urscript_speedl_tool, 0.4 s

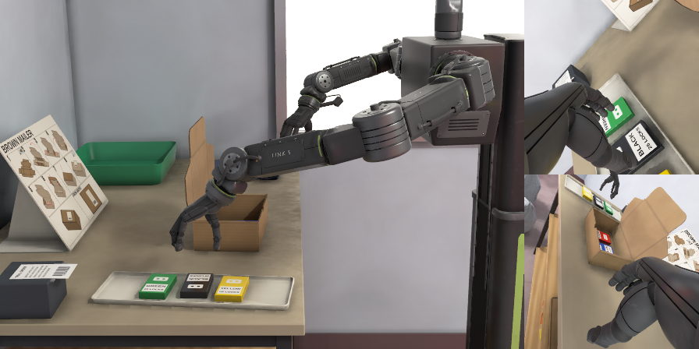R 98 464 2096, -3 100 -4, -66 -5 -75, 62, tips 13 2 104, 17 76 106, 3 77 105, -11 77 102, -23 78 90. L -144 532 1492, 0 100 0, 99 0 -13, 62, tips 12 -2 104, 18 -77 106, 3 -76 105, -11 -77 102, -23 -75 92. Base. Camera 1425, 0 25 97, 100 2 0

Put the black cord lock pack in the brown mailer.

speedl(in_tool([0.000, 0.001, 0.000, 0.00, 0.00, 0.00]), a=5) # right
rq_move(59) # right
set_thumb([0.000, 0.000, 0.000]) # right
set_index([0.000, 0.000, 0.000]) # right
set_middle([0.000, 0.000, 0.000]) # right
set_ring([0.000, 0.000, 0.000]) # right
set_little([0.000, 0.000, 0.000]) # right
speedl(in_tool([-0.033, 0.000, 0.047, -0.02, -0.01, -0.05]), a=5) # left
rq_move(58) # left
set_thumb([0.000, 0.000, 0.000]) # left
set_index([0.000, 0.000, 0.000]) # left
set_middle([0.000, 0.000, 0.000]) # left
set_ring([0.000, 0.000, 0.000]) # left
set_little([0.000, 0.000, 0.000]) # left
set_base([0.000, 0.000, 0.000])
